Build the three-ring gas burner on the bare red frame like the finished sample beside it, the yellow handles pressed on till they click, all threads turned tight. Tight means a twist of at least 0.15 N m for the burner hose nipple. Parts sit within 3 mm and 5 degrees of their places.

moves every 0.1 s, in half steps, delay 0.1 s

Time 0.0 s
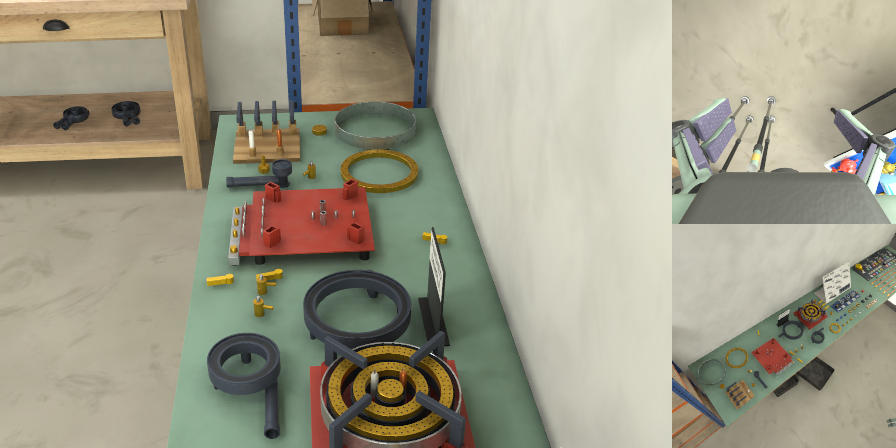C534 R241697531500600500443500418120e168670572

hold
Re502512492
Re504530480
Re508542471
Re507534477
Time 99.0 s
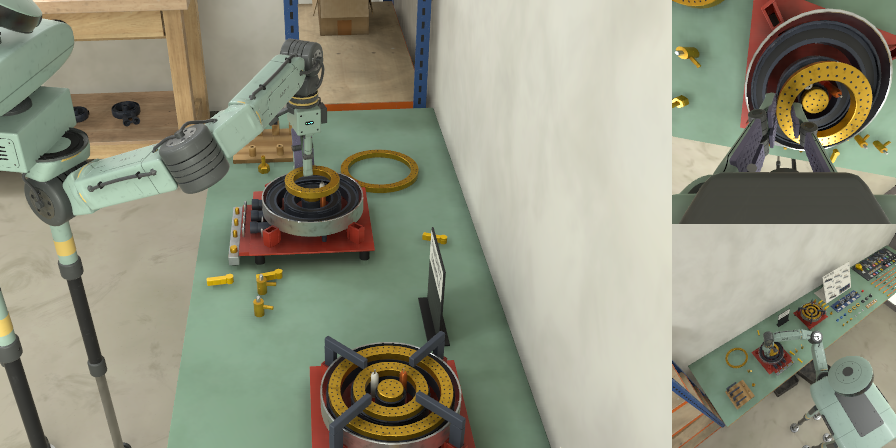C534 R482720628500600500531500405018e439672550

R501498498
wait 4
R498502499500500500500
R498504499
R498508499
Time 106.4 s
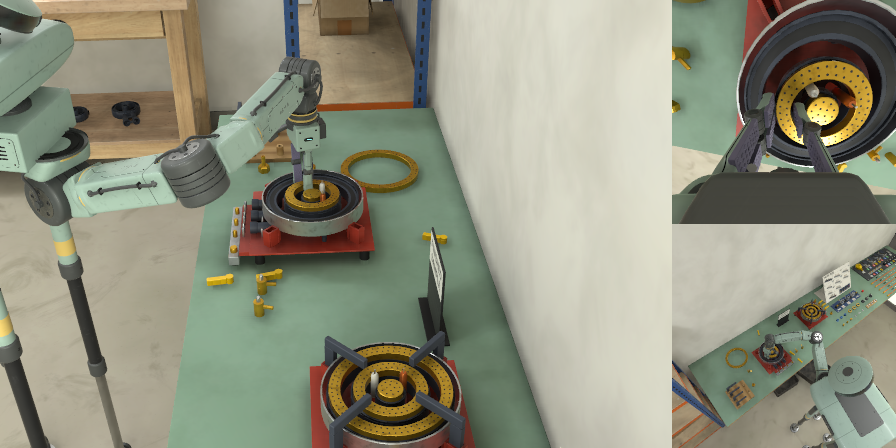C534 R482728628501600503531502405024e440677546

R502474501500500500510
R506464508500506500500
R517464520500514500500
R537476544498532499500
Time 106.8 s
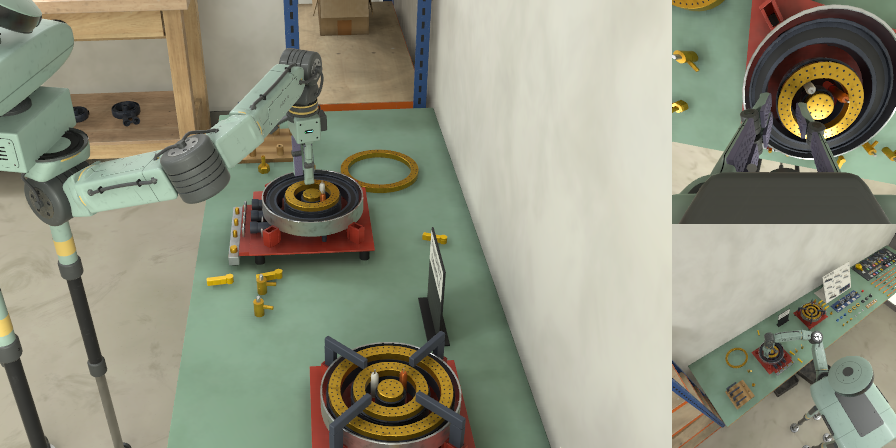C534 R483723629501600503529502404034e440676548

R559494567498552501500e530488588
R577510587498566501500e535494615
R586522596500574500500e537508630
R587540601500576500500e535528637
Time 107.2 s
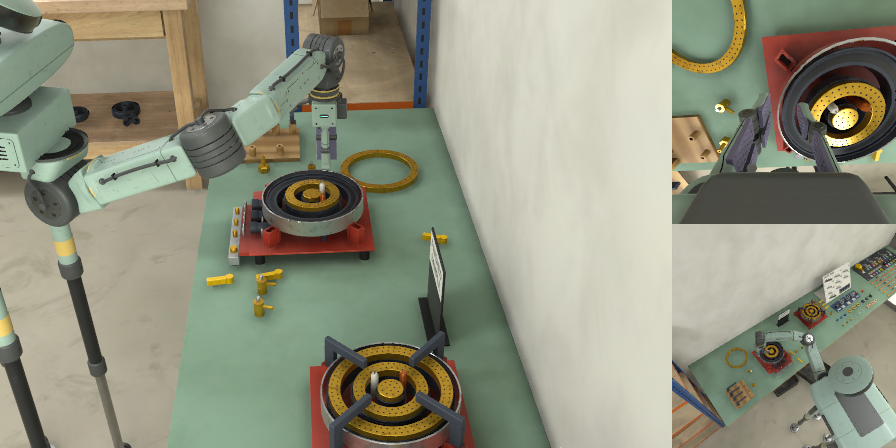C534 R495722643500600501491501400034e445673564

R583560593500572500500e529544636
R565570575498558499500e519548614
R546572551499540498500e512546574
R524566526501520496500e509536528
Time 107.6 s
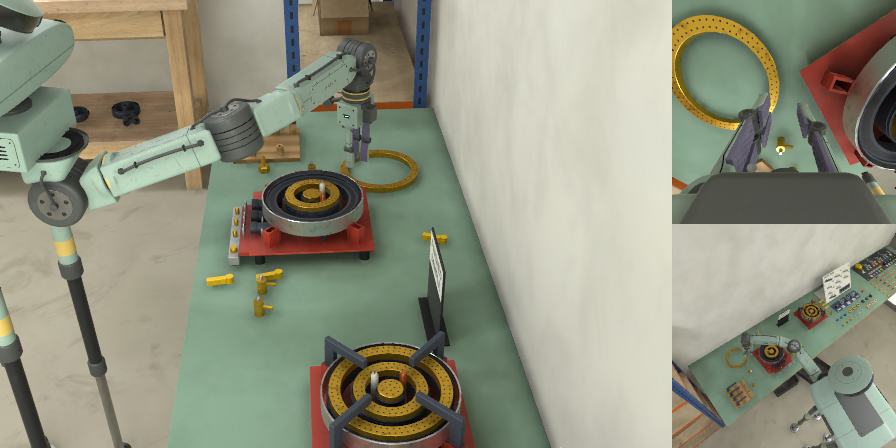C534 R510734661499600499448499415034e451681592

R512560510501508498500e505528504
R504540501
R500520500
R500506500
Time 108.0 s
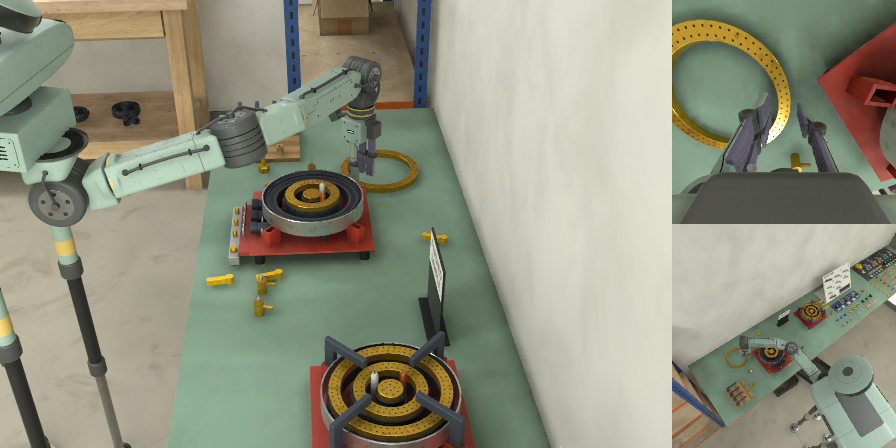C534 R512744663499600499443499418034e452687596

R500504500
hold
hold
hold
